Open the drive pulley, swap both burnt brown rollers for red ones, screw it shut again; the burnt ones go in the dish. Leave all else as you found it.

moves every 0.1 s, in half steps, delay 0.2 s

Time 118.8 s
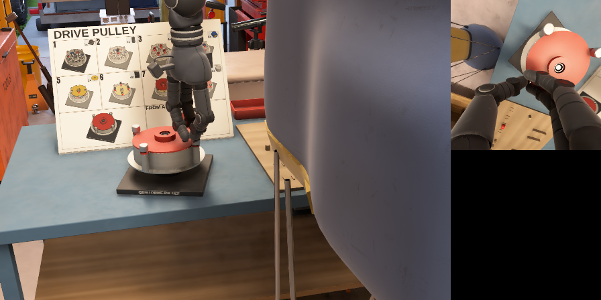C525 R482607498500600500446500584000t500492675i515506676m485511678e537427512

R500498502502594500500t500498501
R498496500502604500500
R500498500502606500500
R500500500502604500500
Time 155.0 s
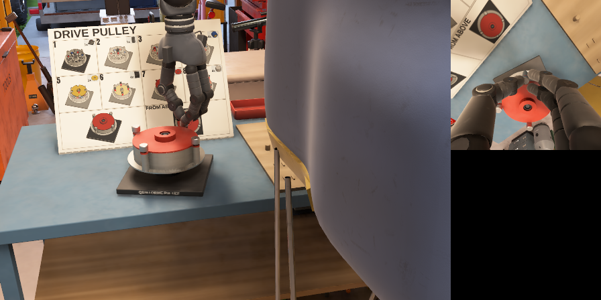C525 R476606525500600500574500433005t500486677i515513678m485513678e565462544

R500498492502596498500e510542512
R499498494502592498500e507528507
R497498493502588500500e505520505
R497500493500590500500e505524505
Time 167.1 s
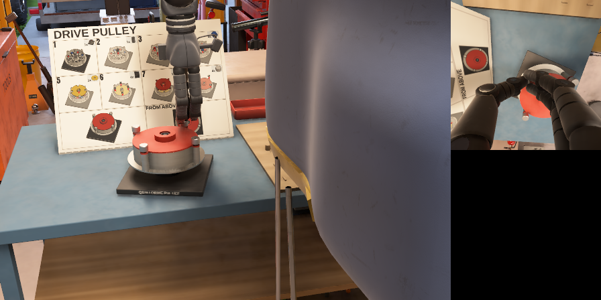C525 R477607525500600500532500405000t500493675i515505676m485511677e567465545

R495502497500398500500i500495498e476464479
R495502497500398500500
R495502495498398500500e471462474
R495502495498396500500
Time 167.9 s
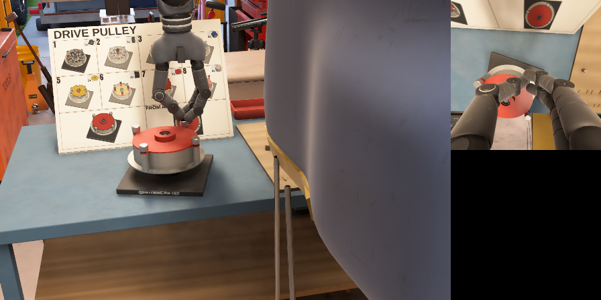C525 R475607525500600500596500527000t500493675i515505676m485511678e556447534

R498500491500394500500e463468462
R500500492500392500500e456466454
R500500492500390500500e458468455
R500500492498390500500e458472455
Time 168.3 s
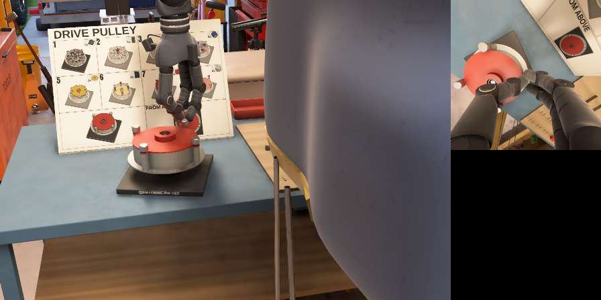C525 R474607524500600500557500582000t500493675i515505676m485511678e549439526

R501500494498390500500
R501500494500414500500
R500500498500456500500
hold
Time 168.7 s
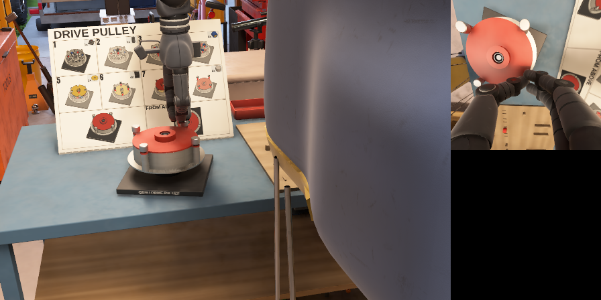C525 R474607523500600500480500598000t500493675i515504676m485511678e540431515

hold
R500500500500504500500e504510509
R500498500502508500500t500506497i500499499m500493497e516516524
R500498500502526500500t500499500i500504501m500498499e537534550
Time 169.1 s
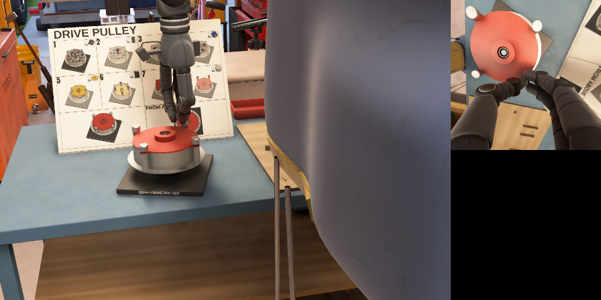C525 R474607523500600499461500592000t500493675i515504676m485511678e538430513

R500498500500550500500t500494501i500508502m500501500e555550570
R500498502500578500500t500493502i500507502m500502501
R502498502502600500500t500493503
R500496500502608500500t500495502
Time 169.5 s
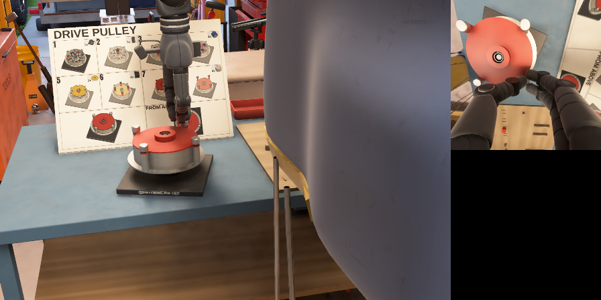C525 R474606524500600500486500599000t500490675i515509677m485511677e545435522

R500498498500606500500
R500498500500604498500t500500499
R502500500500604498500t500502499
R502500498502604500500
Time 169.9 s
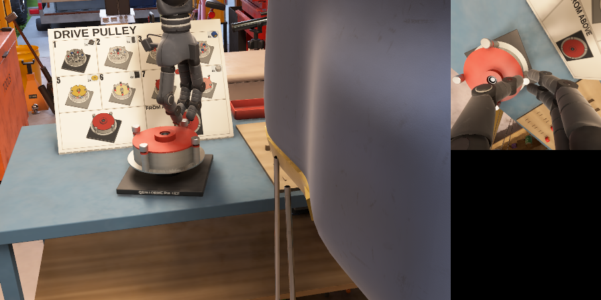C525 R474606524499600500551500586006t500484677i515512678m485513678e554444531

R504498499502606500500e525544528
R504498499502604498500
R503498496500604498500
R503498495500604500500
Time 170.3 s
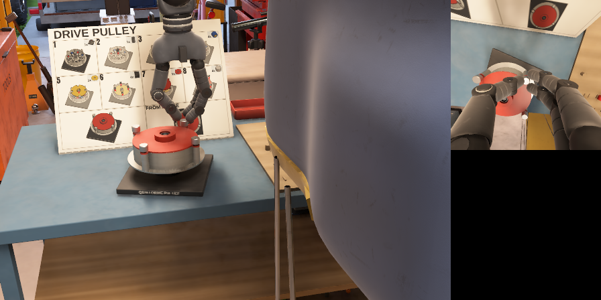C525 R475606525500600500599500516004t500486676i515512678m485513678e561453539

R503500496502604500500e524548523
R501500494502602498500
R501498494500600498500e513540515
R502498492500600500500
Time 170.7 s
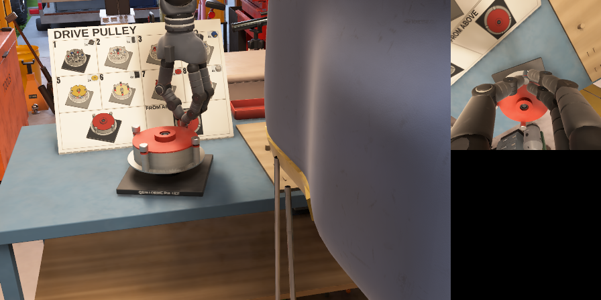C525 R476606525500600500582500443004t500486676i515512678m485513678e567463544

R499498494502600500500
R501500494502596498500e507526507
R499498494500590498500e500514502
R496498491500586500500
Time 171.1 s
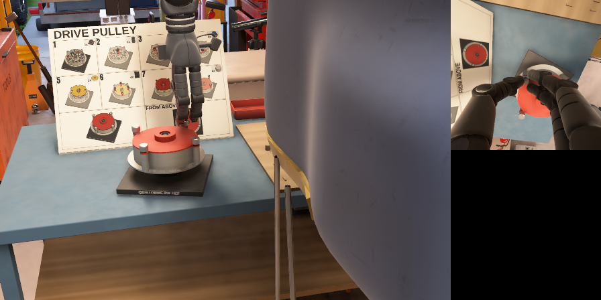C525 R477606524499600500522500403004t500486676i515512678m485513678e571471547

R496498491500590500500
R499498494502596498500e505536507
R497498495502600498500
R495500495500600500500
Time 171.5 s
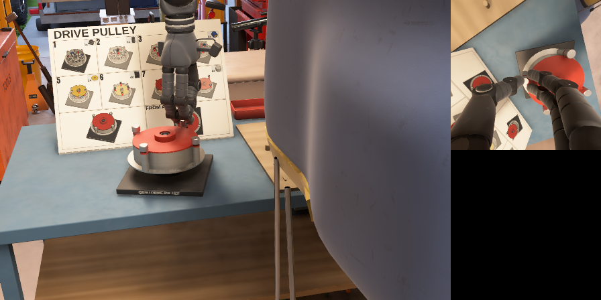C525 R476606523499600500457499410004t500486676i515512678m485513678e572476549

R495500495500600500500e505538505
R495498495500600498500
R493498494502600498500
R495500497502600500500
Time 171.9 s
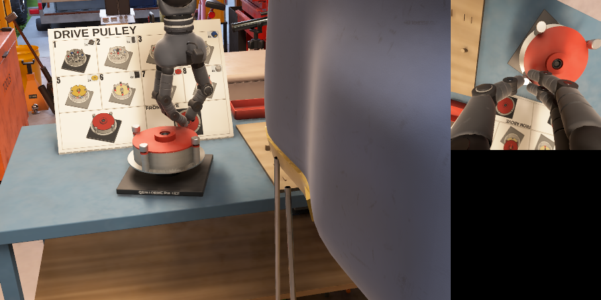C525 R476606523500600500408500462004t500486676i515512678m485513678e573484550

R494500499502600500500
R496500499500600500500
R494500499500600500500
R496502499502594498500
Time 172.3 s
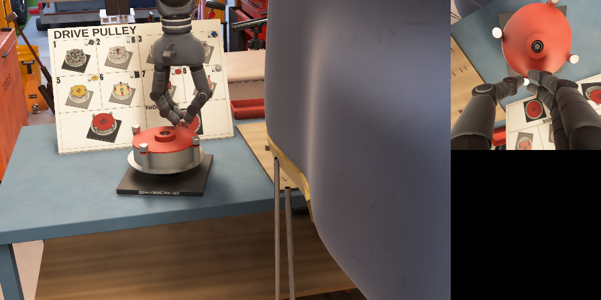C525 R475606523500600500406500534004t500486676i515512678m485513678e574492551

R496500497502560498500
Re494492499
hold
R498498498500500500500m500500499
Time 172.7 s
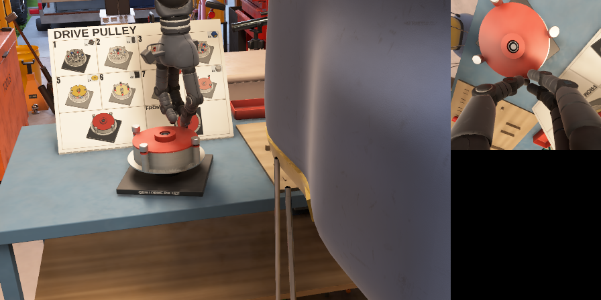C525 R474607523500600500437500578005t500486676i515512678m485513679e575499551

hold
Rt500504500i500496500m500499500
R498498498500498500500t500500501m500501500e498492502
R498500498500494500500t500499500i500495500e496478499
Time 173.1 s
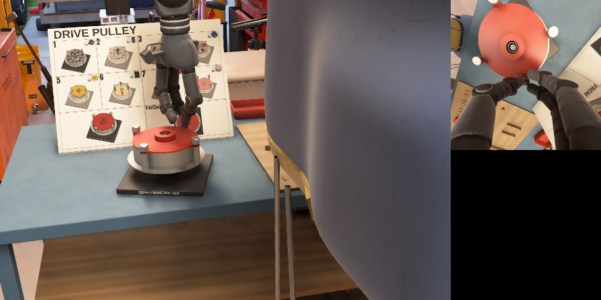C525 R474607523500600500438500578005t500486676i515512678m485513678e574497551

R498500498500482500500t500503498i500499499m500498499e494464499
R501498496500464500500t500506498i500499499m500496499e500488500
R501498496500436500500
R503502495500412500500t500504499i500499499m500497499
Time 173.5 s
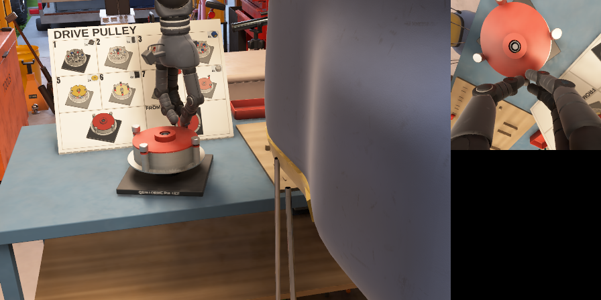C525 R474606523500600500431500572001t500487676i515508677m485513678e573492550

R503498496500400500500e495466497
R503500496498398500500m500497499
R502500498498398500500t500503499i500499500
R504500499500398500500t500503499i500498500m500496499e500466498
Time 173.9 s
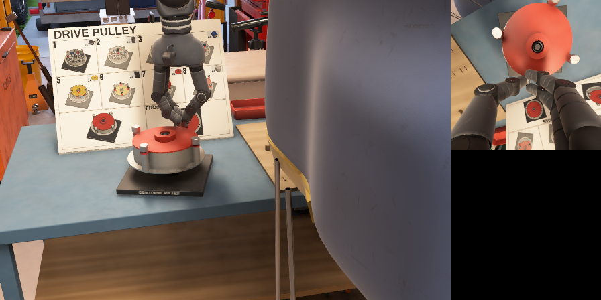C525 R475606523500600500401500516000t500491675i515507676m485511677e573488550

R504500501500398502500t500503499
R502502500498400500500t500504498i500498499e495464495
R502502502498400500500t500505498i500498499m500495498
R500502502500398500500i500497499
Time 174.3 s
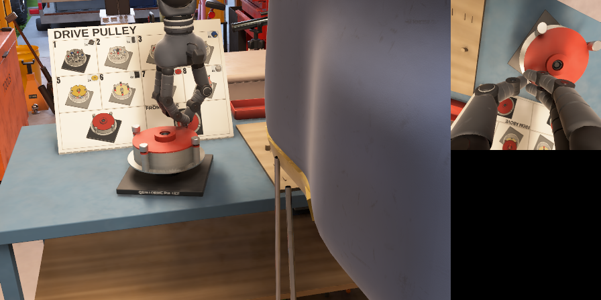C525 R476606523500600500417500445000t500491675i515506677m485510677e572481549

R500502502500398500500t500506498i500497499m500494498e488462489
R498500502500398500500t500507497m500493497
R498502502498398500500i500496498
R496502501498398502500t500508496m500492497e486466487
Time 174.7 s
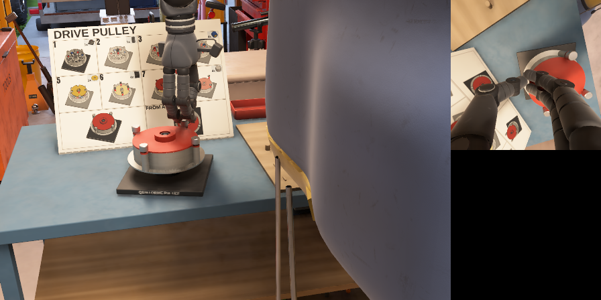C525 R477606524500600500477500403000t500492675i515505676m485511677e570472547

R496502501500398502500t500509496i500495498
R494500499500398500500i500495498m500491496
R494500499500398500500t500510496m500490496e475464481
R495500497498398500500
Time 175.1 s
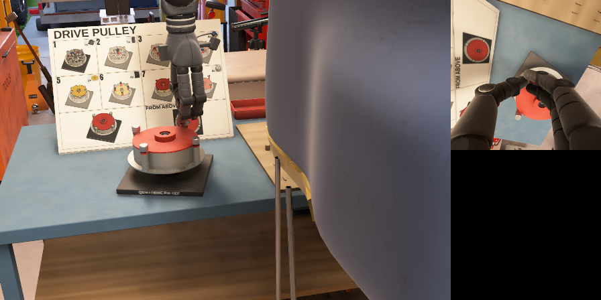C525 R477606525500600500549500413000t500492675i515504676m485511678e567463544

R495500497498398500500e474462476
R495502495500398500500
R495500495500396500500
R495500493498394500500e467464471
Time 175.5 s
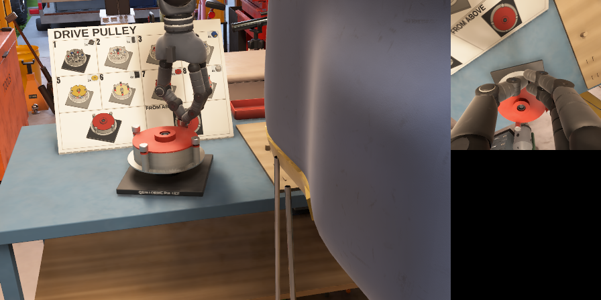C525 R476606525500600500595500470000t500493675i515504676m485511678e562454539

R495502493498394500500
R495502493500394500500
R498500491500394500500e462466464
R498500491498392500500e459464459
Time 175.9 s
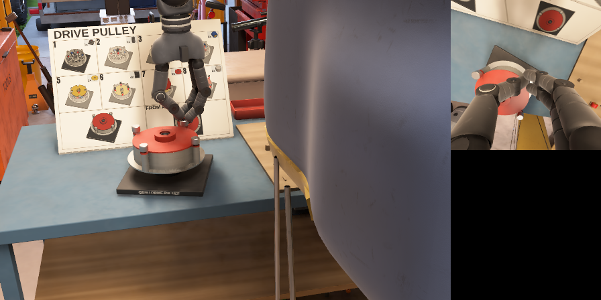C525 R475606525500600500589500545000t500493675i515504676m485511678e555446533

R500500492498392500500
R499500494500390500500
R499500494500390500500
R502500492500388500500e459472453
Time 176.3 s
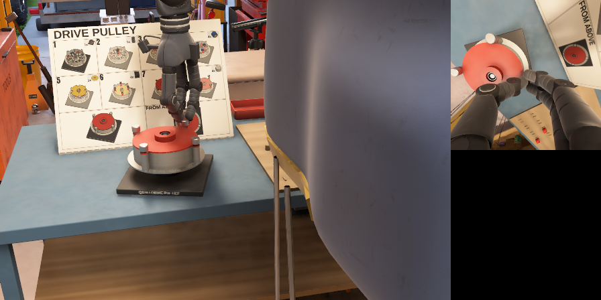C525 R474606524500600500531500595000t500493675i515504676m485511678e547437524

R501500494500412500500e465480460
R501500496500458500500
R500500498500490500500
hold
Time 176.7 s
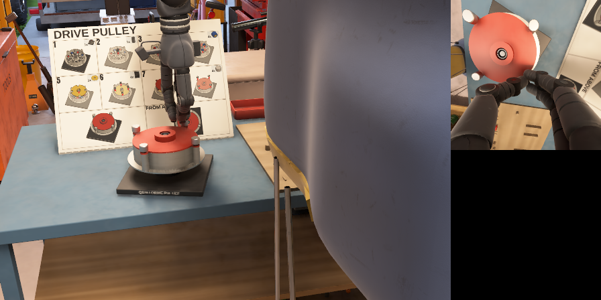C525 R474607523500600500466500594000t500493675i515504676m485511678e540430515

hold
R500498498500500500500
hold
hold
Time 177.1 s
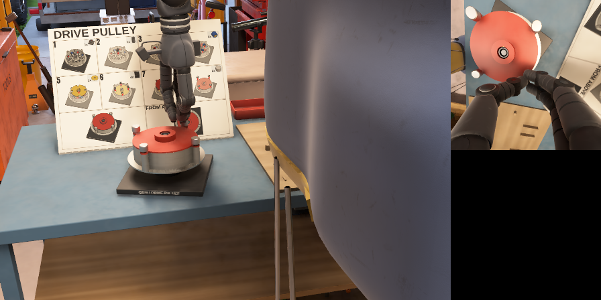C525 R474606523500600500461500592000t500493675i515504676m485511678e539430514

hold
R500498498500500500500
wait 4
Rt500505497i500499499m500493497
Rt500498500i500504501m500498499
Rt500494502i500508502m500501500
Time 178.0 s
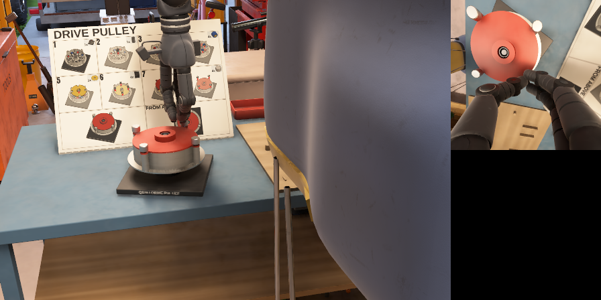C525 R474606523499600500461500592000t500493675i515504676m485511678e540430514

Rt500493502
Rt500493502
Rt500494502
hold
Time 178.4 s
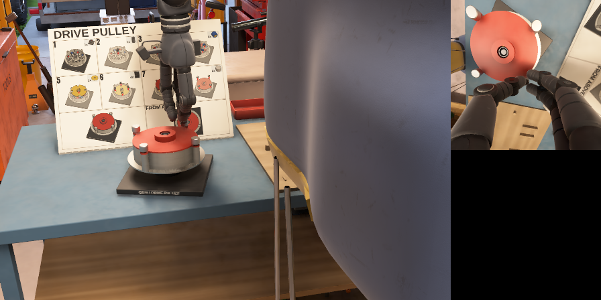C525 R474606523499600500461500592002t500488676i515511678m485512678e540430514

R498496498t500501500
R500486498e509502508
R500478498500502498500e518500514
R500472498e521500517
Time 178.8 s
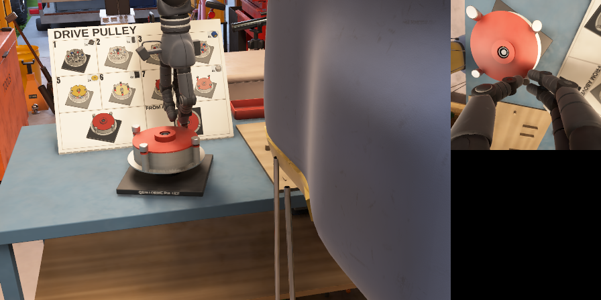C525 R474606523499600500461500592005t500484677i515512678m485512678e539430514

R500474498e520500514
R498484498
R500494498
hold
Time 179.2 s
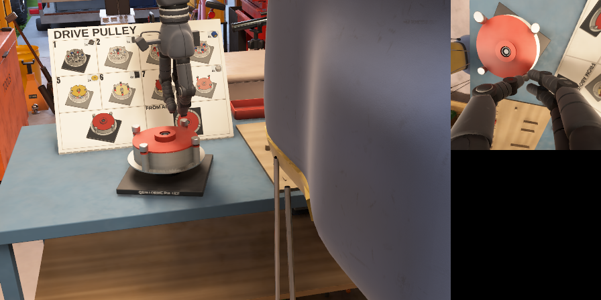C525 R474601523500600500462500592004t500485677i515512678m485512678e544428517

hold
Rt500499500i500501501m500502501
Rt500487505i500514505m500514505
Rt500465507i500539507m500539507
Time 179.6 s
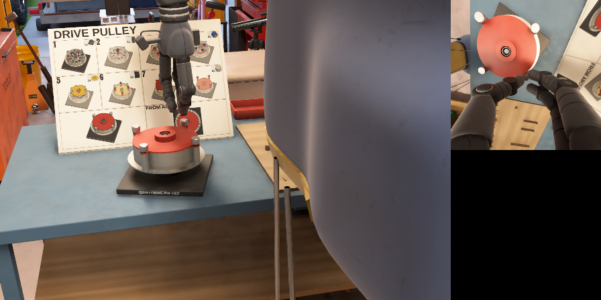C525 R474601523500600500462500592004t500485677i515512678m485512678e544428517

Rt500443504i500560503m500560503
Rt500440496i500560496m500561496
Rt500459493i500542492m500542492
Rt500477493i500521494
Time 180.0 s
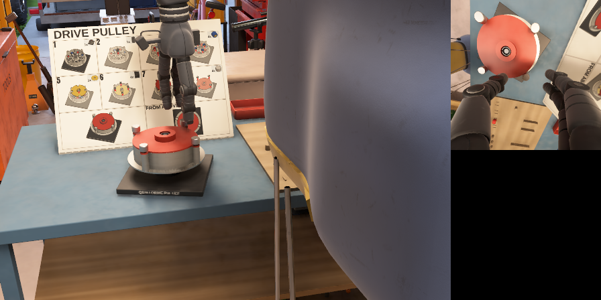C525 R474601523500600500462500592098t500440684i515560685m485560685e544428517

hold
hold
R499496496500510500500t500505500i500496500m500495500e516518524
R497494493502524500500t500512500i500488500m500487500e534536546
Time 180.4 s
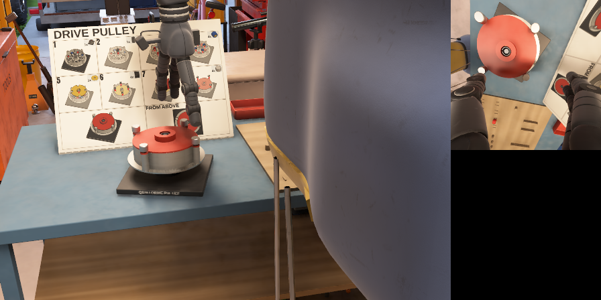C525 R474601523500600500462500592152t500408677i515590678m485590678e544428517

R494494489502550500500t500512500m500488500e548558565
R493496484500572500500t500510499i500490499m500488500e551574571
R491496482500584500500t500507499i500490499m500488500e542578564
R490496480500590500500t500506500i500489500m500488500
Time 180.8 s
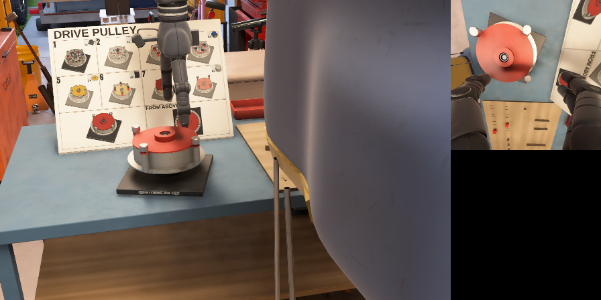C525 R473600522500600500487500599135t500420677i515578679m485577678e551434525

R488498477502594500500t500506500i500488500m500488500
R488498477502598498500t500507500i500488500m500488500
R486498477500600498500t500508500i500488500m500488500
R486498479500600500500t500508500i500488500m500488500
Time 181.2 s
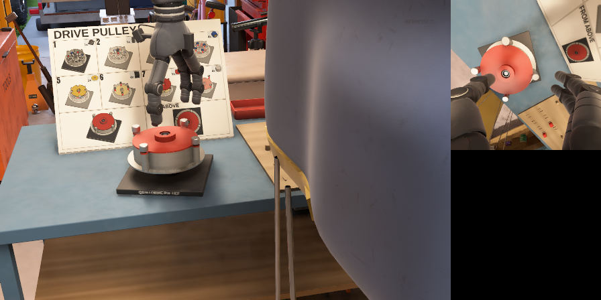C525 R472600518499600500552500585113t500428677i515565678m485562678e558447535

R487498481502600500500t500509500i500488500m500488497e499544514
R487500481502600500500t500509500i500488495m500488492e498542512
R486500479500600500500t500510500i500488490m500487486e496546511
R486500479500600500500t500510500i500487483m500489485
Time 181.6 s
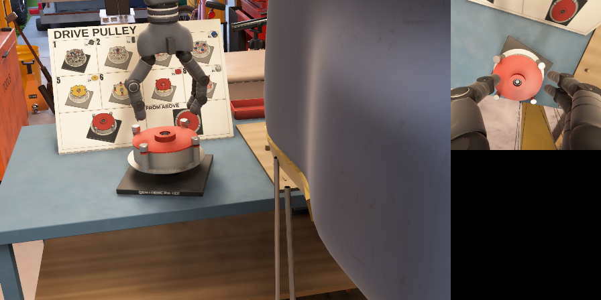C525 R469600515500600500596500527087t500439677i515550678m485547676e559457539

R488498479500598498500t500510498i500495492m500496492
R487500481502596498500t500512491i500497493m500498496
R487502481502596500500t500512486i500498497
R487504481502594500500t500511488i500500499e488526500
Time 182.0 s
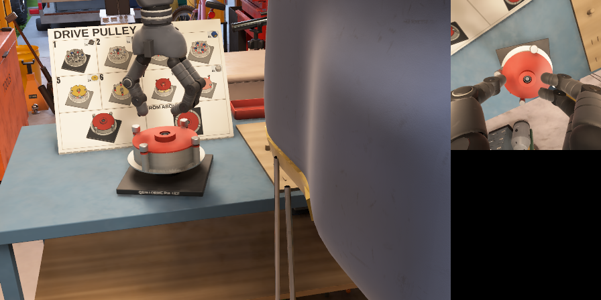C525 R467600511500600500590500456061t500452675i515536664m485535661e559466542

R489504484500588500500t500507499i500497498m500497499e488518498
R491508484500572500500t500499500i500499499m500500499e492524500
R496512489500548500500t500501495
R497510495500524500500t500501497i500498499m500499500
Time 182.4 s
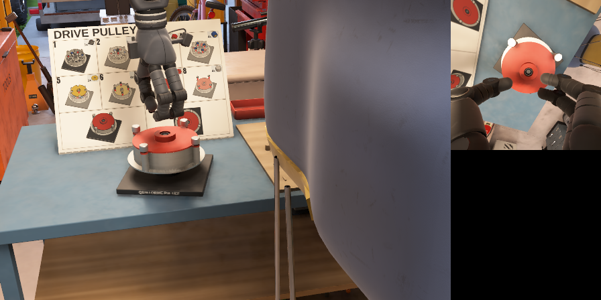C525 R464601508500600500543500410046t500465665i515534661m485533660e557472542

Rt500499499i500501500m500501501
Rt500500499i500499499m500499500
Rt500501497i500501500m500501500
hold
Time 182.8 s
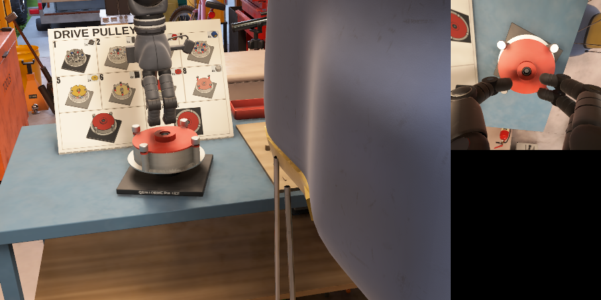C525 R464603507500600500528500404047t500464661i515533660m485533660e557476543

hold
R502508498
R506520499
R510534500
R512544502e497528504
R508538502
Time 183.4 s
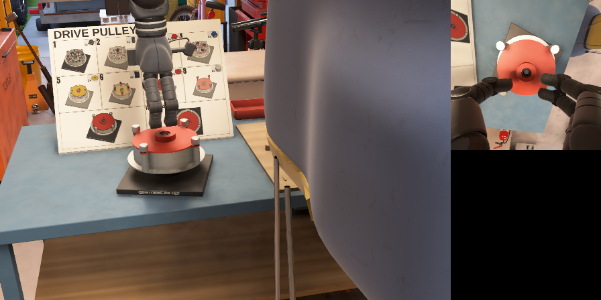C525 R464604507500600500528500404046t500465658i515533660m485534660e557478543

R502526498502500500500
R501514496
hold
hold
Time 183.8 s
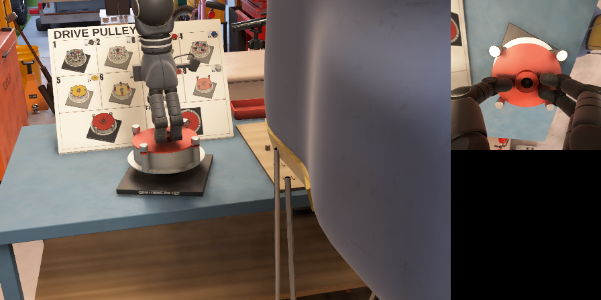C525 R466613508500600500528500404046t500465658i515533660m485534660e557482543

hold
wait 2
Rt500503500i500495500m500495500
hold
Rt500506500m500495500
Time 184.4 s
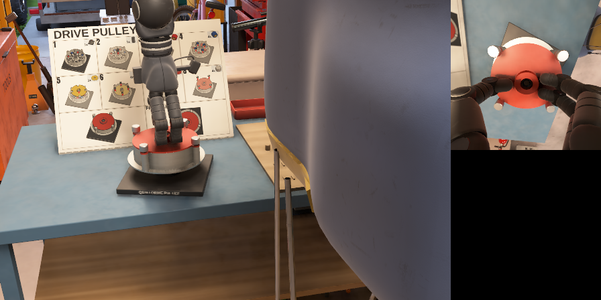C525 R466613508500600500528500404045t500465658i515533660m485533660e557482543

Rt500505500i500500501m500495500
Rt500499500i500501500m500495500
Rt500498500m500495500
Rt500505498i500494498m500497499
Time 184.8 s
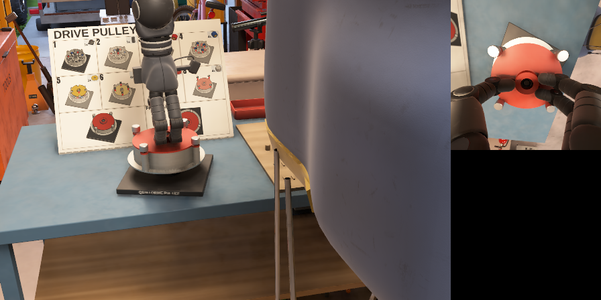C525 R466613508500600500528500404037t500470659i515530660m485527660e557482543

Rt500512495i500491497m500494497
Rt500509497i500494498m500497498
Rt500508497i500494498m500495498
Rt500509496i500492497m500493497
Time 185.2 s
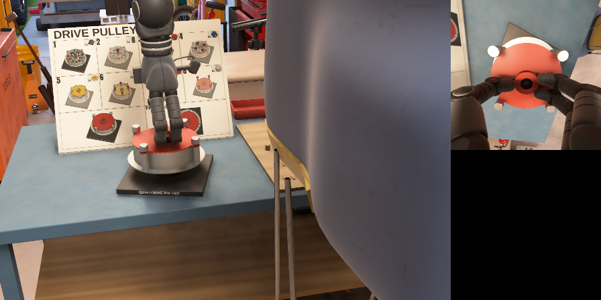C525 R466613508500600500528500404035t500470658i515529660m485526660e557482543

Rt500510496
Rt500512495i500490497m500491496
hold
R500496498
R500490498
R498486498
R498484498
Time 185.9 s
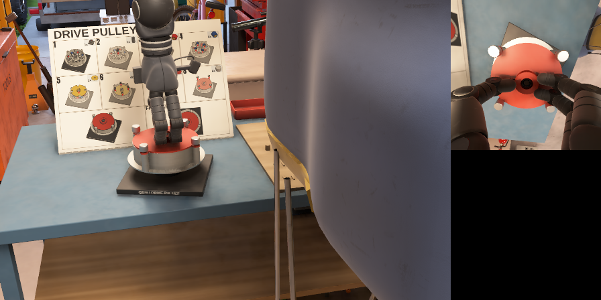C525 R466613508500600500528500404034t500471658i515529660m485526660e557482543

R498486498
Rt500513495i500488496m500489496
Rt500514494i500487495m500488495
R500496498t500516493i500486495m500487494
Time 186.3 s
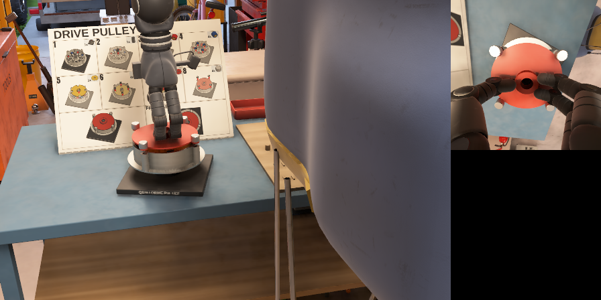C525 R466611508500600500528500404034t500471658i515529660m485526660e557481544

hold
hold
R499486496i500486494
R499474496
R500462498
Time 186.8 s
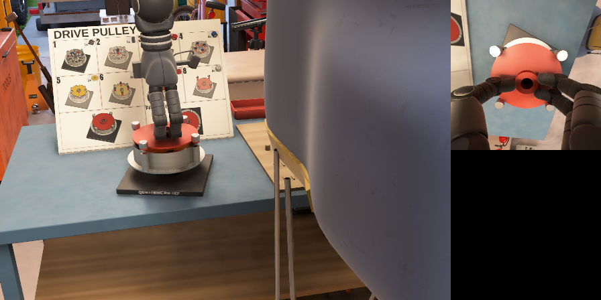C525 R466611508500600500528500404033t500471659i515529660m485526660e557481544

R502456498
R518460504
R539470510500498498500
R566478517498496500500e561478520
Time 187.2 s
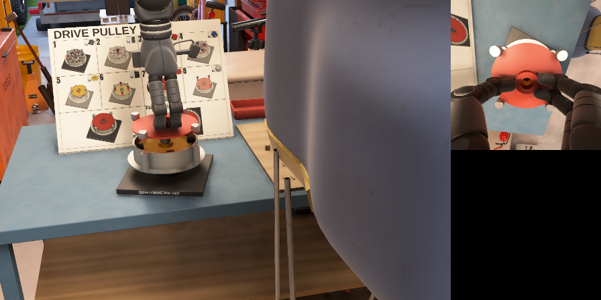C525 R466604508500600500528500404033t500471659i515529660m485526660e559476544

R587484524498494500500
R602488529500494500500
R610490530500492500500
R612492531498492498500e605486523
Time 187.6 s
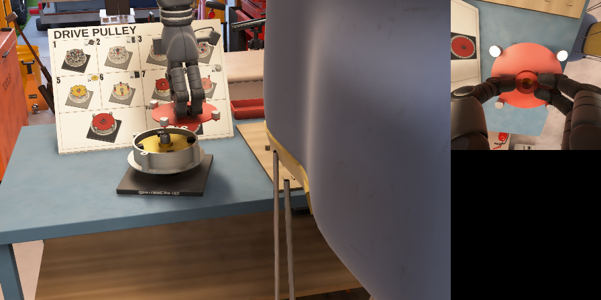C525 R476600511500600500530500405033t500471659i515529660m485526660e571471548

R610494530498492498500e608486520
R608494532500492498500e613490517
R609496536500492498500e612492510
R609500538500492498500e617496507
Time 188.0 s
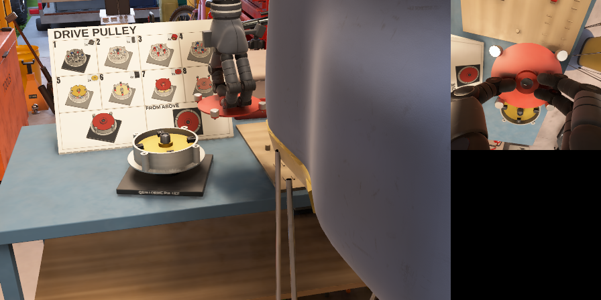C525 R500599518499600500535500407033t500471659i515529660m485526660e594468553

R608504542498494498500e616500503
R605506544498494498500e615500497
R602510549500492498500e616500493
R600512551500492500500e611508488
